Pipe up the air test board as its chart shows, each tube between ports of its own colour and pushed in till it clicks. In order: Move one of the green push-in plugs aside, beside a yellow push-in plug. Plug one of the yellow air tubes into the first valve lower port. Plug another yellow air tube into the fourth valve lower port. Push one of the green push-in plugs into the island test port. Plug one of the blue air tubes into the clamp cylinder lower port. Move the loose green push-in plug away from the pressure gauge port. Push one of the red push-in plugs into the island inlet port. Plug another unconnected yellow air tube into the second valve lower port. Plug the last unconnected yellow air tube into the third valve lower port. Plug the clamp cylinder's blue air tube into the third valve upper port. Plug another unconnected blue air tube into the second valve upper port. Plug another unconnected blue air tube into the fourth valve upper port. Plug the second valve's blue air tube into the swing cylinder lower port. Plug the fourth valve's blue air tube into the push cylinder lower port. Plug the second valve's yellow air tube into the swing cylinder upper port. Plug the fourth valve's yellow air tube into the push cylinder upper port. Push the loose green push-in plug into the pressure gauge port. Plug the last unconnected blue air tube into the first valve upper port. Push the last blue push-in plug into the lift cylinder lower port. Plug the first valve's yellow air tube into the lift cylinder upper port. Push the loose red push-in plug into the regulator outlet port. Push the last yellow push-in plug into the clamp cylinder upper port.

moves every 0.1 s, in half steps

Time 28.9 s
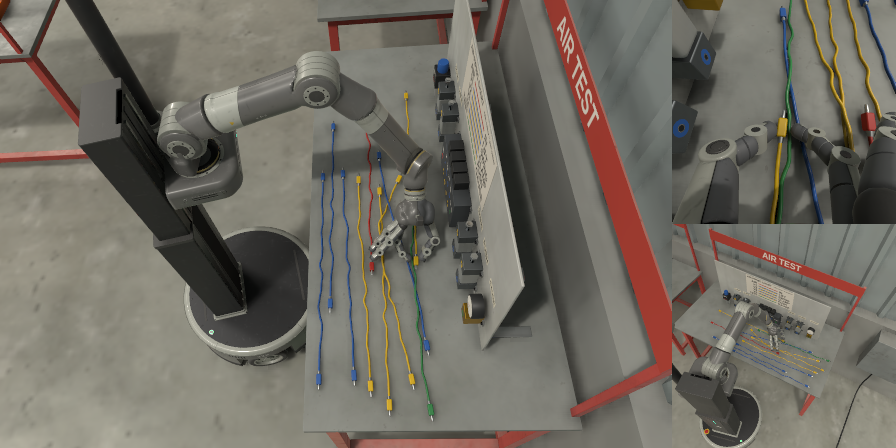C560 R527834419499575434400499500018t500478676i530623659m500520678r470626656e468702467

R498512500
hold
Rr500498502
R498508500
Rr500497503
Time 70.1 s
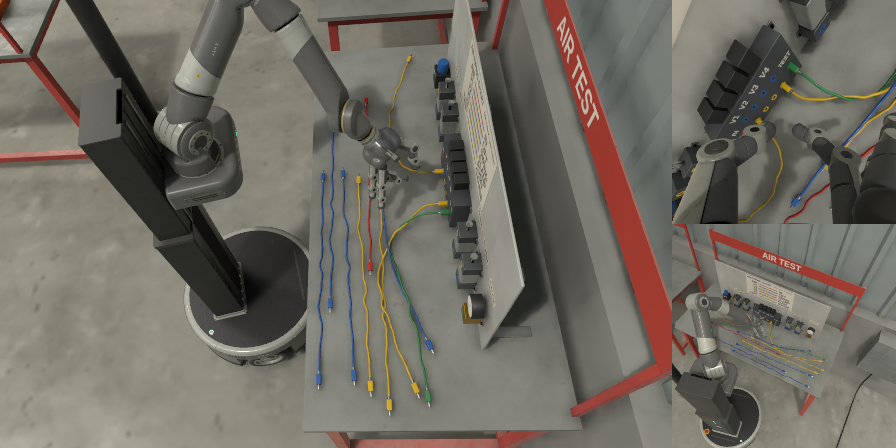C560 R523797469560580492431546444021t500477676i530625657m500521678r470625657e428668512

R498500502
hold
hold
R496500506494486498500
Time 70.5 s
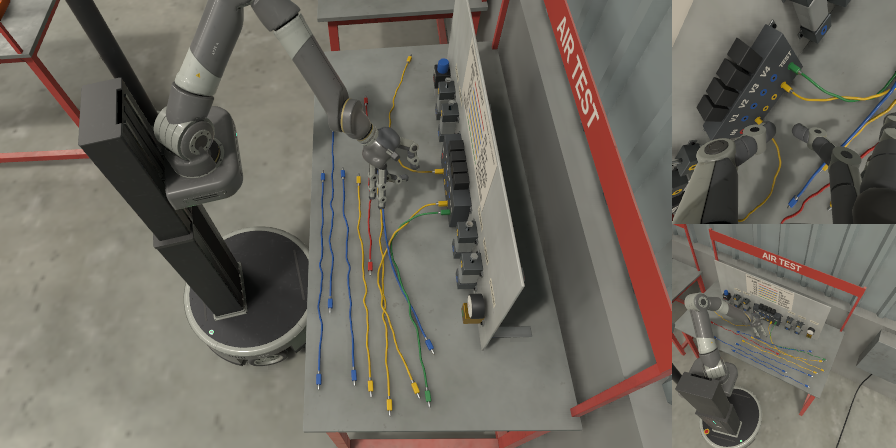C560 R523797469560579492432545442021t500477676i530625657m500521678r470625657e427669514

R492502512486472496500
R490502514482468496500
R490502514482468496500
R490504512484468496500
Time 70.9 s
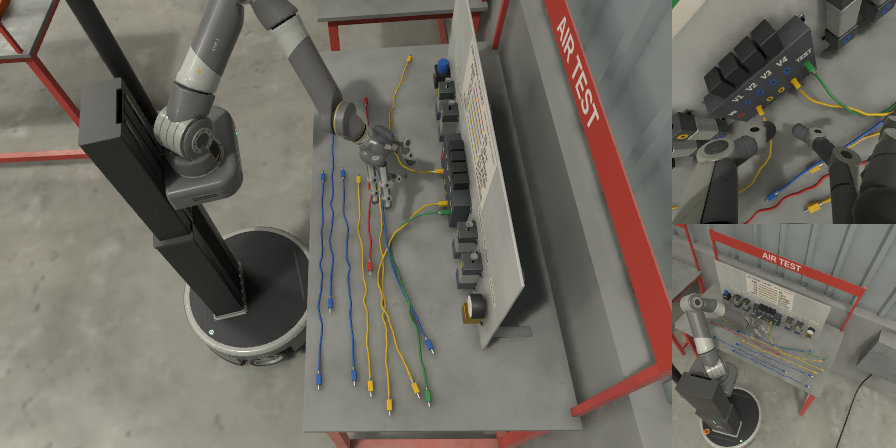C560 R521797472564577497451538421021t500477676i530625657m500521678r470625657e426674522

R490504512486468494500
R490504514486466494500
R490506516486466496500
R490506514488466496500
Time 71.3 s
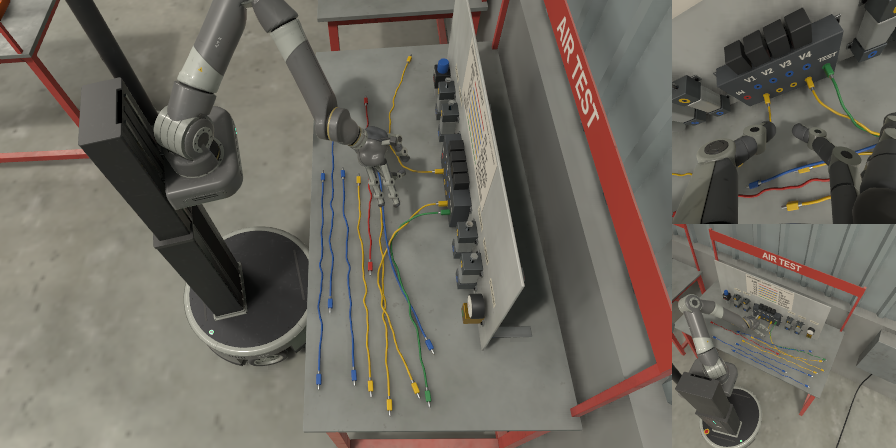C560 R519798476566575506475529408021t500477676i530625657m500521678r470625657e426679527

R490506514490466494500
R490506514492466494500
R490508514492466494500
R490508514494466496500
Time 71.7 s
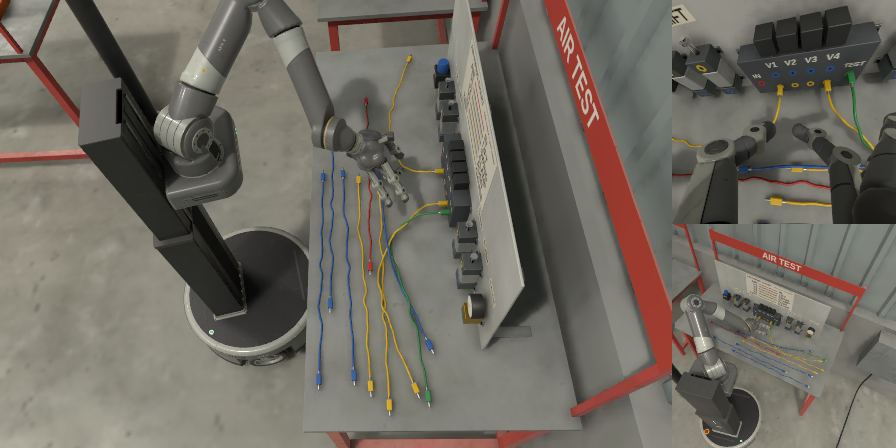C560 R517800480567572518501523403021t500477676i530625657m500521678r470625657e429683528

R490508514494464496500
R490510514494464494500
R490510514496464494500
R492510514498464496500
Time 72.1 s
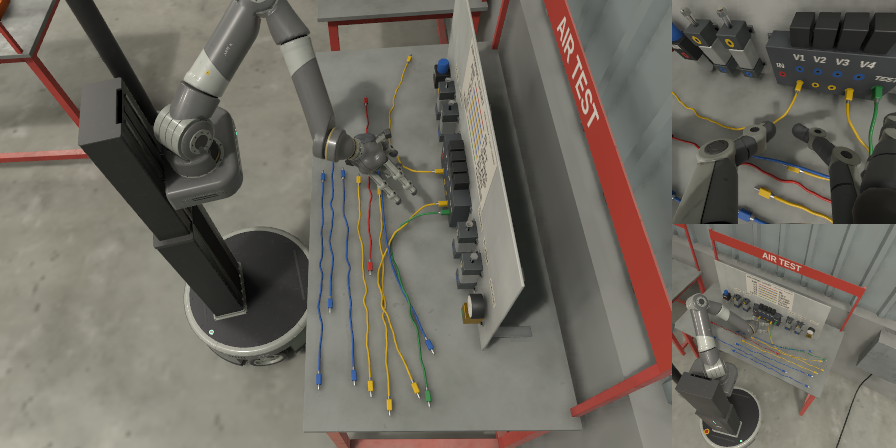C560 R514802483563571533529518406021t500477676i530625657m500521678r470625657e435685524

R492510514498464496500
R492512514498462494500
R492512514498462496500
R494512512500464496500
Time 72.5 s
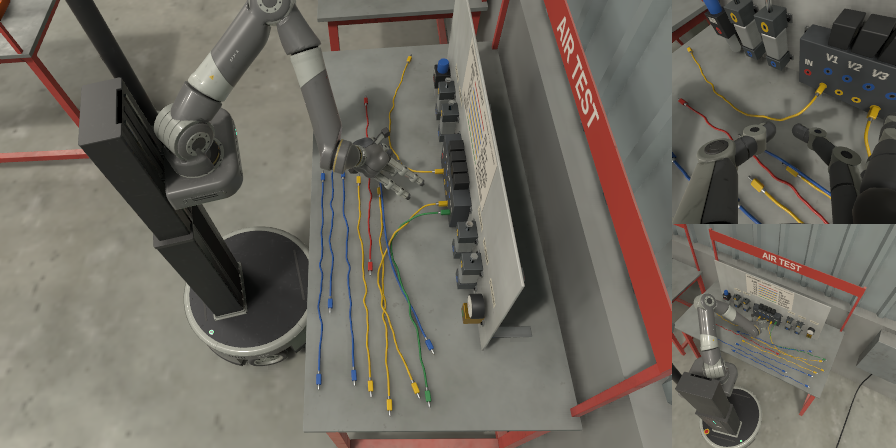C560 R512804487554569548555514418021t500477676i530625657m500521678r470625657e443686517

R492512512500464496500
R492512512498464496500
R494512510498464496500
R494512510498464496500
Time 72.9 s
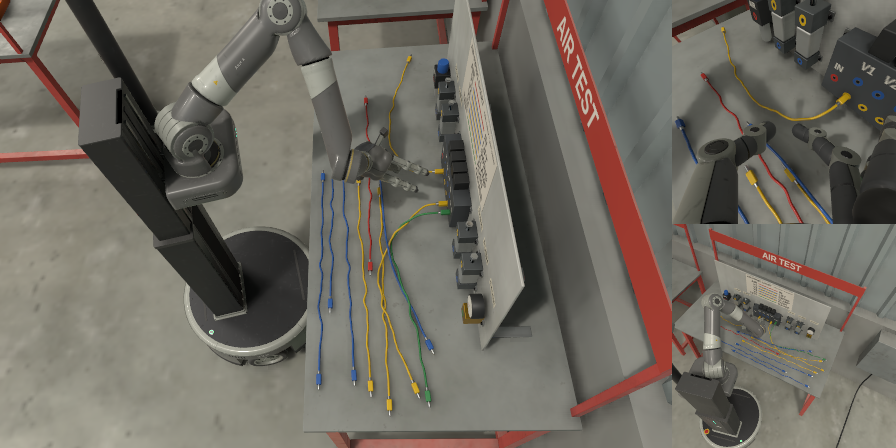C560 R511807490541568560576510436021t500477676i530625657m500521678r470625657e449688509

R496514510498464494500
R496514512498464494500
R494512512496464496500e520514480
R496510510496464496500e516514486
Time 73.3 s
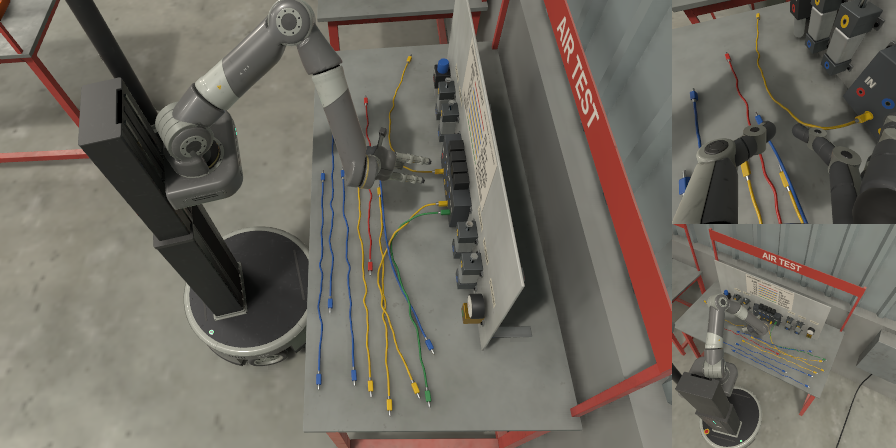C560 R509810493526569568592505460021t500477676i530625657m500521678r470625657e454690503

R496512510496464496500
R496514508494464496500
R496512508494464494500
R496510510494464496500
